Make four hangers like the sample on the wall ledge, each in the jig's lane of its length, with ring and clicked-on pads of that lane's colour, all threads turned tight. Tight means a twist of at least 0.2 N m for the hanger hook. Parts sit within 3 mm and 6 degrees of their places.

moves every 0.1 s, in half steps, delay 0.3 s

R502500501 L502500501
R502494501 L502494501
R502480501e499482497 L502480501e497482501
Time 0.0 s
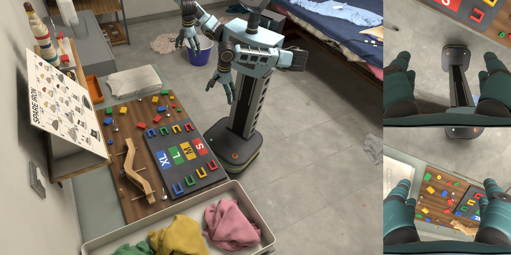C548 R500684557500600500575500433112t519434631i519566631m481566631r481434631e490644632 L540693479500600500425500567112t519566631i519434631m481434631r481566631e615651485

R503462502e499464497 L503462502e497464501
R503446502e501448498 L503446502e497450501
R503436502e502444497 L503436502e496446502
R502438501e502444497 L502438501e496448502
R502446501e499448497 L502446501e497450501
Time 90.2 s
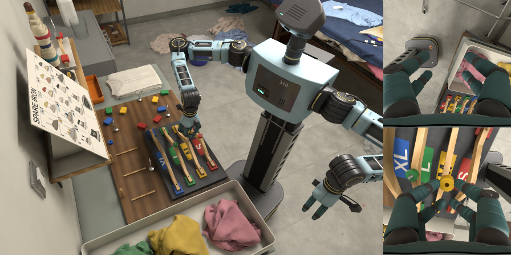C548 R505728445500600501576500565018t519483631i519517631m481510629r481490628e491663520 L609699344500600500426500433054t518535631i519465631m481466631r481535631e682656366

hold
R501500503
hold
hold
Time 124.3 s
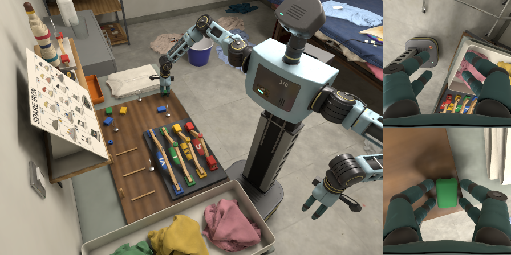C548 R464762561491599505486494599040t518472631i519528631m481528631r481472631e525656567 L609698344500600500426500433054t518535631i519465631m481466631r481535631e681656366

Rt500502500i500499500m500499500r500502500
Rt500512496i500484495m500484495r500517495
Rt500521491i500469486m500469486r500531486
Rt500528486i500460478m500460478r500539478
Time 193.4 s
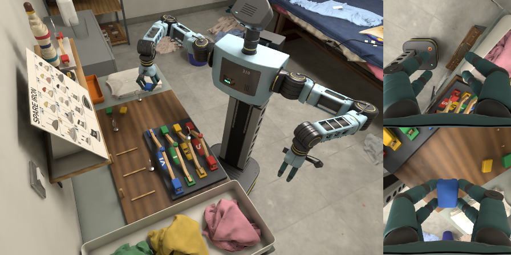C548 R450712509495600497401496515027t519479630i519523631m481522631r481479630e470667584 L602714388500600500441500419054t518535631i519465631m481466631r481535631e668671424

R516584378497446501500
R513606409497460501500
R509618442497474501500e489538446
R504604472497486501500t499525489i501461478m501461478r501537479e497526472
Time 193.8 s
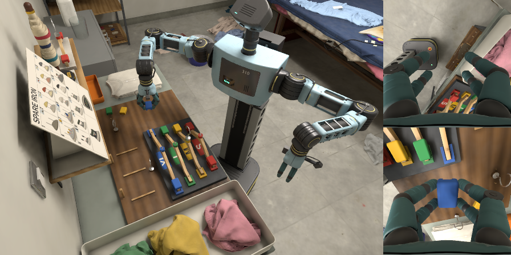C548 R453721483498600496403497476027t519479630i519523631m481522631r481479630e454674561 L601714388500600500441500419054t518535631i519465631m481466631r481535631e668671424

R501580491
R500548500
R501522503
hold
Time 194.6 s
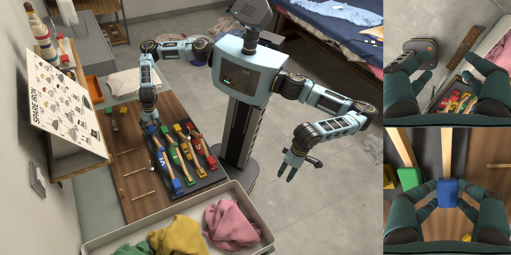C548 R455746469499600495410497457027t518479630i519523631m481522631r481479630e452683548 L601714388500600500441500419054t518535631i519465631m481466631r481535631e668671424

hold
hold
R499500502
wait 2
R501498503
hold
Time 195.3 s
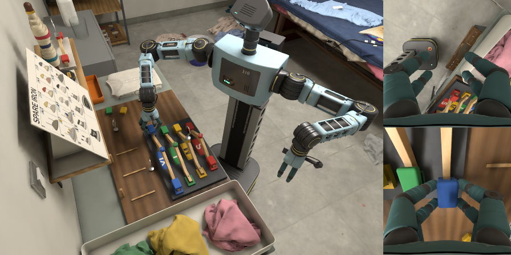C548 R455746469499600495410496457027t518479630i519523631m481522631r481479630e452683549 L601714388500600500441500419054t518535631i519465631m481466631r481535631e668671424

hold
R503508499500498500500
R506516499501496503500
R506522499
R503522499
R501516503500500500500t501524490i501461478m501461477r501537479
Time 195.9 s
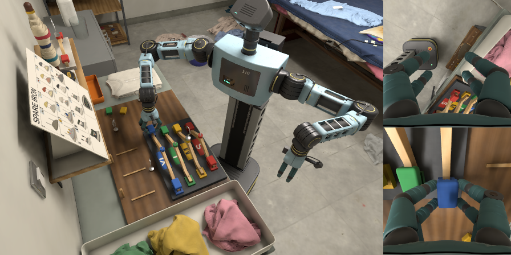C548 R455747469499600495410497457027t518479630i519523631m481522631r481479630e452683549 L601714388500600500441500419054t518535631i519465631m481466631r481535631e668671424

R498510506
R497504508
R497502508
R500506504
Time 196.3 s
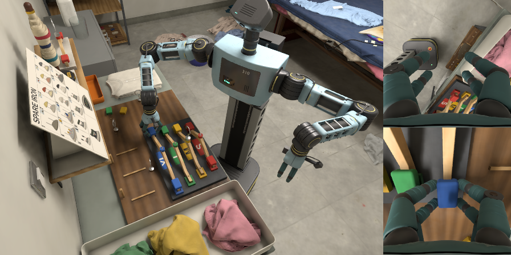C548 R455751469498600495410496456027t519479630i519523631m481522631r481479630e452684548 L601714388500600500441500419054t518535631i519465631m481466631r481535631e668671424

R502510501
R503516499
R500518500
R502524501
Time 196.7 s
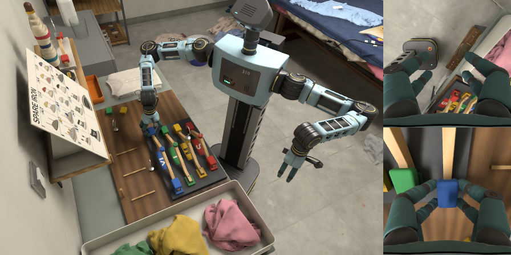C548 R455751470498600495410496456027t519479630i519523631m481522630r481479630e452684548 L602714388500600500441500419054t518535631i519465631m481466631r481535631e668671424

R502530501
R502530501t500526488i500462479m500462479
hold
hold
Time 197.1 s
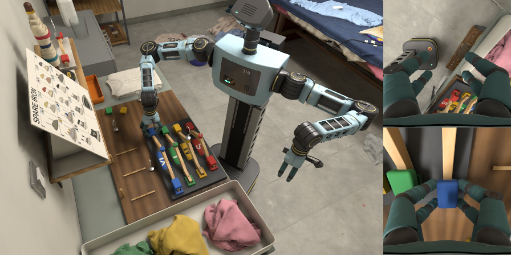C548 R455753470497600494410495456027t519479630i519523630m481522630r481479630e452685548 L602714388500600500441500419054t518535631i519465631m481466631r481535631e668671424

hold
R499518502t500513495i500478492m500479492r500520492
R499510502t500499500i500499500m500499500r500499500
R499504502t500497500i500502500m500502500r500497500
R499496502t500496500i500504500m500504500r500496500
R499476502t500489501i500510500m500510500r500489501
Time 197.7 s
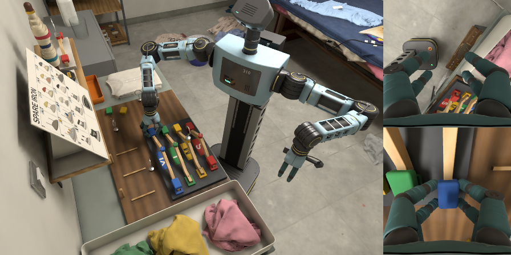C548 R455753470497600494410495456027t519480629i519524630m481523630r481480630e452685548 L602714388500600500441500419054t518535631i519465631m481466631r481535631e668671424

R496456507500502500500t500484501i500514500m500514500r500484501
R481444526500508500500t500487501i500510500m500510500r500488501
R458446547501514498500
R432470573501520498500t500499500
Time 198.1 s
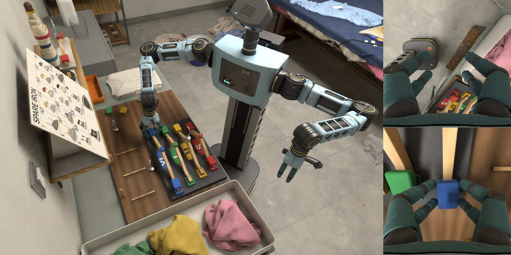C548 R455752469498600495410496456037t519475630i519528631m481527631r481475630e452685548 L601714388500600500441500419054t518535631i519465631m481466631r481535631e668671424

R415496590502526497500
R405514601504530498500
R403520604504530498500
R403522604503530499500
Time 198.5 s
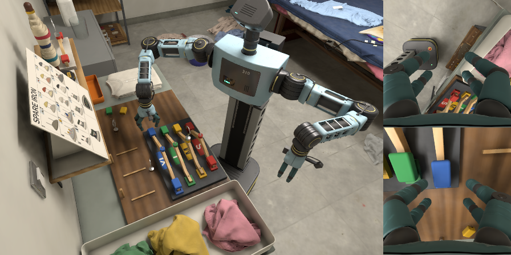C548 R447744478498600495407497464059t519462631i519537631m481537631r481463631e454679558 L602714388500600500441500419054t518535631i519465631m481466631r481535631e668671424

R403522604503530499500
R403520604504530500500
R404520603504530500500
R411520595503528499500
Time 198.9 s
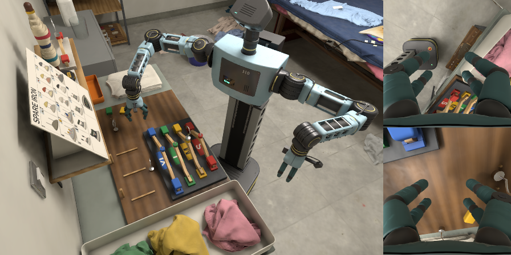C548 R429747496500600497402499482059t519463631i519538631m481537631r481463631e457675568 L601714388500600500441500419054t518535631i519465631m481466631r481535631e668671424

R423522584503526499500
R445526560502518501500
R470532536502510501500
R489524514
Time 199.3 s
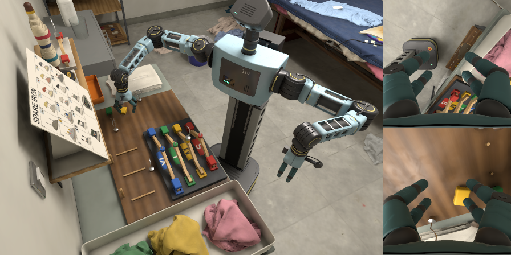C548 R412751513501600499400501500059t519463631i519538631m481537631r481463631e459674570 L601714388500600500441500419054t518535631i519465631m481466631r481535631e668671424

hold
R502502501
hold
hold
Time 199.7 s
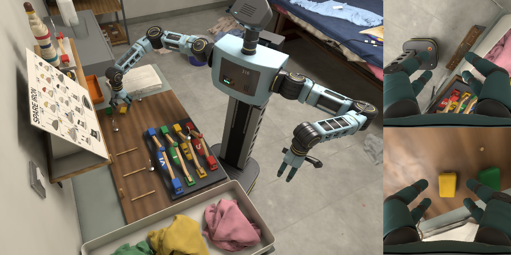C548 R406755519501600500400501506059t519463631i519538631m481537631r481463631e458675569 L601714388500600500441500419054t518535631i519465631m481466631r481535631e668671424

hold
hold
R502524501500502500500t500512500i500488500m500488500r500512500
R500546500500504500500
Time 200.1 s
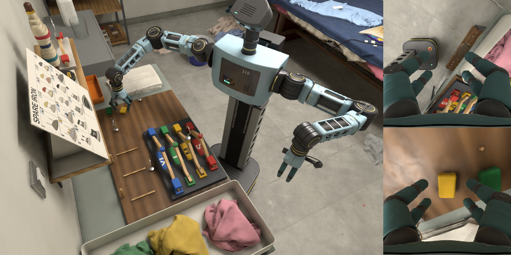C548 R406756519500600500400500506059t519463631i519538631m481537631r481463631e458675569 L601714388500600500441500419054t518535631i519465631m481466631r481535631e668671424

R501544503t500512500i500488500m500488500r500512500
Rt500507500i500489500m500490500r500510500
R502506501t500506499i500490498m500490498r500511498
Rt500503500i500497500m500497500r500504500
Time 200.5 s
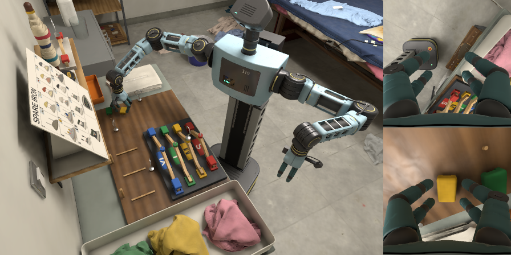C548 R406762519501600500400501507038t519474631i519528631m481527631r481473631e457677568 L601714388500600500441500419054t518535631i519465631m481466631r481535631e668671424

Rt500508498i500488497m500488497r500513496
Rt500518493i500473489m500473489r500528488
Rt500526488i500460479m500461479r500540478
R502496501
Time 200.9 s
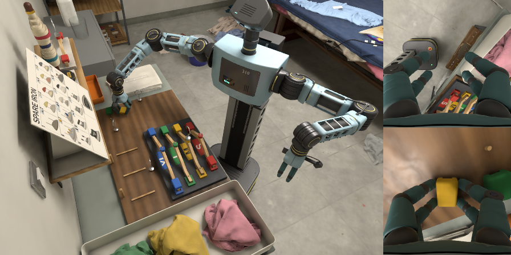C548 R406762519500600500400500508030t519477631i519524631m481523631r481477631e457677567 L601714388500600500441500419054t518535631i519465631m481466631r481535631e668671424

R507478497r500538479
R516456486500498500500i500461478m500461478r500537479
R541442462500494500500
R568438437500490500500
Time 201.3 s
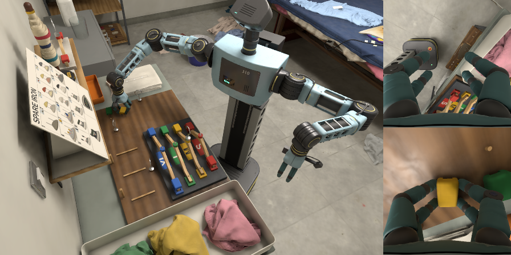C548 R406762519500600500400500508027t519479630i519523631m481522631r481479631e457677567 L601714388500600500441500419054t518535631i519465631m481466631r481535631e668671424

R590440417500488500500
R598440408500486500500
R604438403500486500500
R604438403500486500500
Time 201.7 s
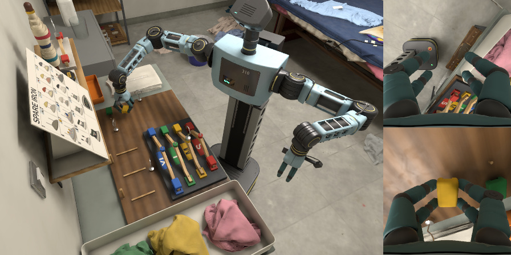C548 R414753512500600500400500504027t519479630i519523631m481522631r481479631e458675570 L601714388500600500441500419054t518535631i519465631m481466631r481535631e668671424

R604438403498486499500
R604438403499486497500e473512442
R605438401499486497500
R605438401501486498500
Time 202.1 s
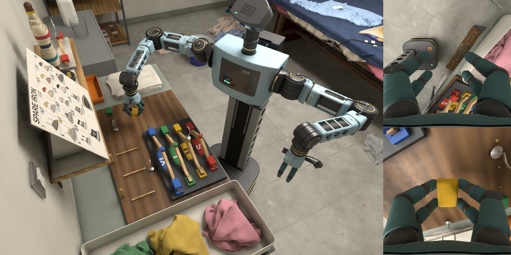C548 R432742495499600500400499495027t519479630i519523631m481522631r481479631e457675567 L601714388500600500441500419054t518535631i519465631m481466631r481535631e668671424

R604438403500486500500
R604438403500486500500
R604440403498486499500
R603440404499486497500
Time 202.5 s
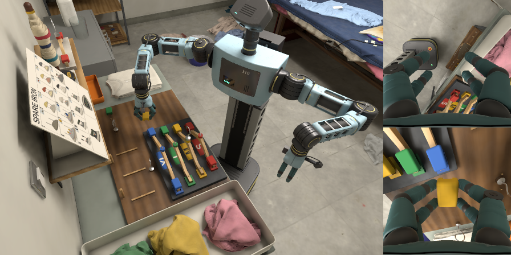C548 R453730476499600500401500486027t519479630i519523631m481522631r481479631e452678552 L601714388500600500441500419054t518535631i519465631m481466631r481535631e668672424

R603438404499486497500
R603438404498486499500e512482368
R603438404498486499500t500523490e522462372
R603440404498486499500e534440375 Le498500499
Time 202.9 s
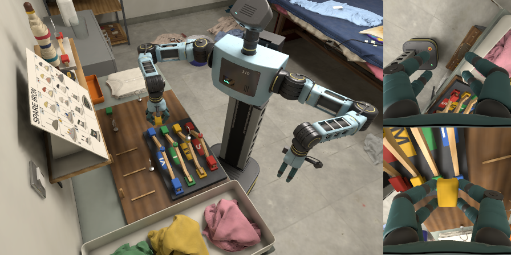C548 R471719458500600501403500478027t519479630i519523631m481522631r481479631e450679530 L601714388500600500441500419054t518535631i519465631m481466631r481535631e668672424

R604444403498486499500e546434378
R605452401498486499500
R608472400497486501500
R607498402497486501500
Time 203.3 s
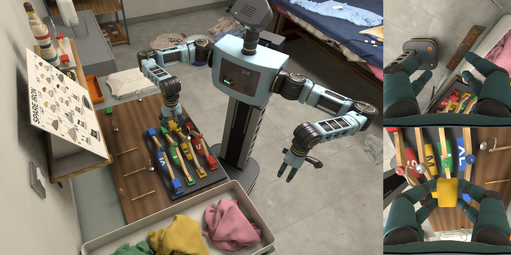C548 R487710443500600501405500470027t519479630i519523631m481522631r481479631e454674513 L602714388500600500441500419054t518535631i519465631m481466631r481535631e668671424

R597540410497486501500
R581578424498488499500
R559614445497492498500
R537636464497494498500
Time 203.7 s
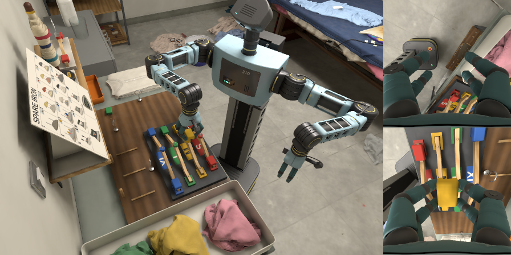C548 R508707424499600501408500461027t519479630i519523631m481522631r481479631e470667488 L602714388500600500441500419054t518535631i519465631m481466631r481535631e668672424

R518644483
R506638494
R502614501
R498586503
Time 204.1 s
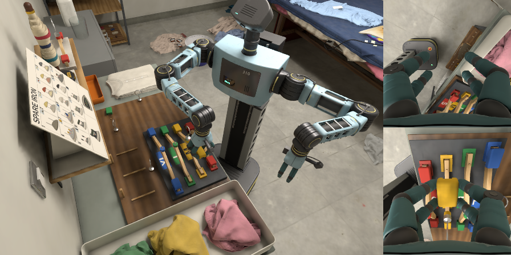C548 R517726416500600501409500458027t519479630i519523631m481522631r481479631e477673481 L602714388500600500441500419054t518535631i519465631m481466631r481535631e668672424

R498550503
hold
hold
hold
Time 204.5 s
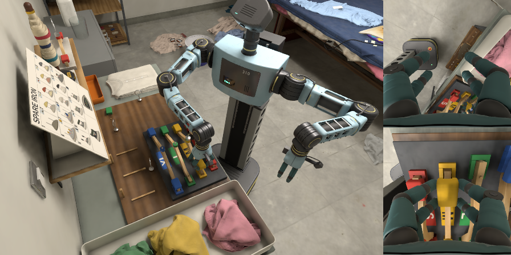C548 R517745415500600501410500457027t519479630i519523631m481522631r481479631e479682481 L602714388500600500441500419054t518535631i519465631m481466631r481535631e668672424

hold
hold
hold
R498498503
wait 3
R500508504502498501500
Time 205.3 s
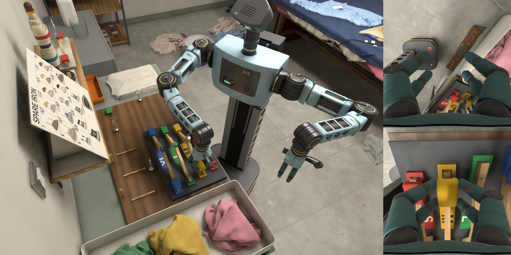C548 R517746415500600500410500457027t519479630i519523631m481522631r481479631e479684481 L602714388500600500441500419054t518535631i519465631m481466631r481535631e668672424

R500516504
R498522506
R498522506
R501516503
R503510499
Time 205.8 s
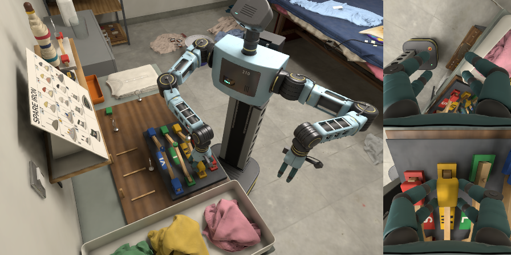C548 R517748415500600501410500457027t519479630i519523631m481522631r481479631e479684481 L602714388500600500441500419054t518535631i519465631m481466631r481535631e668672424

R502504497
R502502497
R502504501
R498508506
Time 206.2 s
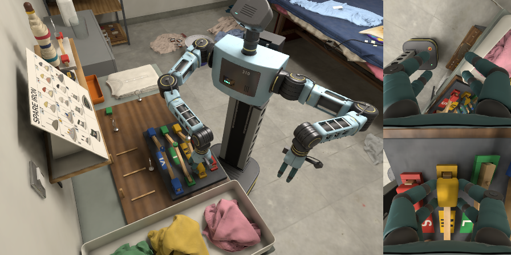C548 R517751415500600501410500457027t519479630i519523631m481522631r481479631e480686481 L602714388500600500441500419054t518535631i519465631m481466631r481535631e668672424

R497514508
R497518505t500522491i500461477m500461477
R500524504
R500530504
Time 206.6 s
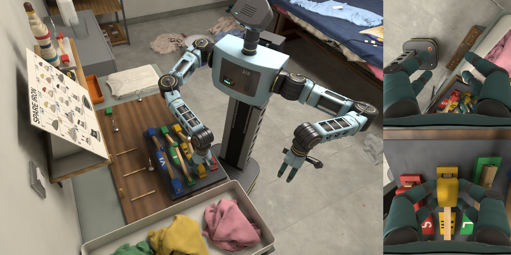C548 R517752415500600501410500457027t519479630i519522631m481522631r481479631e480686481 L602714388500600500441500419054t518535631i519465631m481466631r481535631e668672424

Rt500524490i500462480m500463480
hold
hold
R497518505t500513495i500479492m500479492r500521492
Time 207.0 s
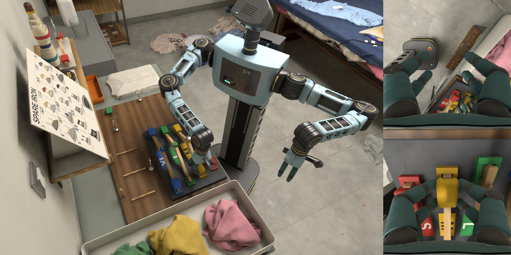C548 R517753415500600500410500457027t519479630i519522630m481522630r481479630e480687481 L602714388500600500441500419054t518535631i519465631m481466631r481535631e668671424

R497510505t500499500i500499500m500499500r500499500
R497504505t500498500i500502500m500502500r500498500
R498494506t500496500i500504500m500504500r500496500
R500472504t500490501i500510500m500511500r500489500
R500444504t500484501i500515500m500515500r500484500
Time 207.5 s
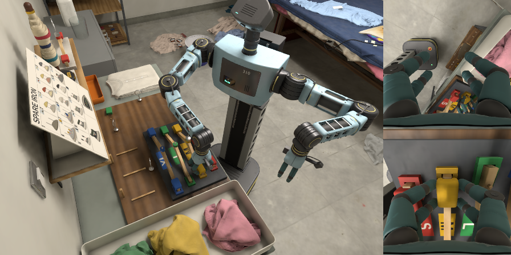C548 R517753415500600501410500456030t519478630i519523630m481523630r481477630e480687481 L602714388500600500441500419054t518535631i519465631m481466631r481535631e668672424

R500410504t500488501i500511500m500511500r500488500
R498384506
R489364510t500499500r500498500
R478356519i500501501m500501501
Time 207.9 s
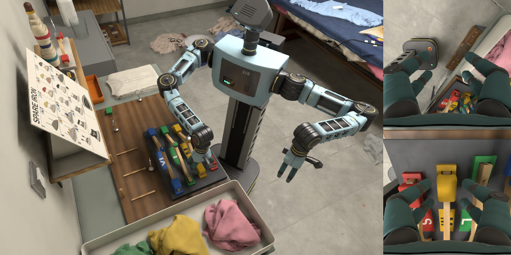C548 R517747415500600501410500456052t519465631i519534630m481534630r481466631e479685481 L602714388500600500441500419054t518535631i519465631m481466631r481535631e668672424

R460360536502500501500
R441374552
R417404571501502503500
R400436583
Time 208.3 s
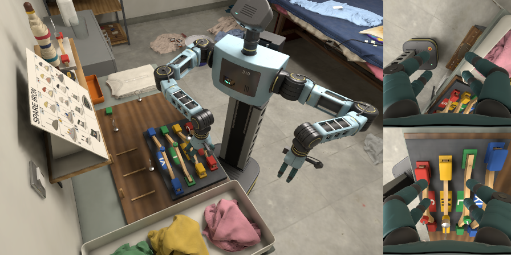C548 R515724417500600500410500457059t519462631i519538631m481538631r481462631e476675482 L602714388500600500441500419054t518535631i519465631m481466631r481535631e668672424

R386472594501502503500
R381502598501502503500
R381524598502504504500
R384538597
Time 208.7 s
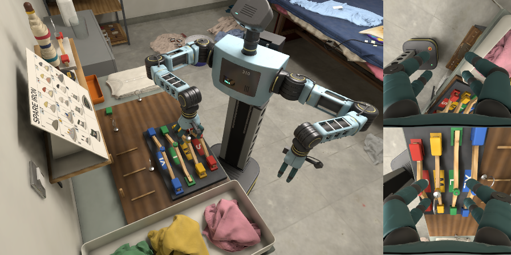C548 R498708430498600499410498457060t519462631i519538631m481538631r481462631e462667497 L602714388500600500441500419054t518535631i519465631m481466631r481535631e668672424

R385546595
R385550595501502503500
R385550595501502503500
R385550595501504503500
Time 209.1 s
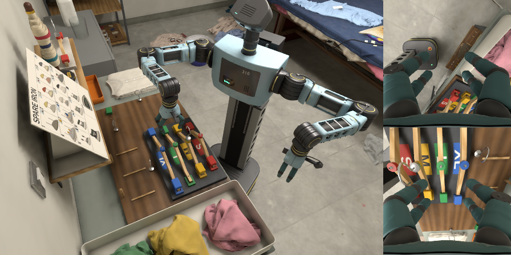C548 R480712444497600499409497459060t519462631i519538631m481538631r481462631e454670512 L602714388500600500441500419054t518535631i519465631m481466631r481535631e668672424

R385550595501504503500
R388548595
R388548595500502504500
R388548595
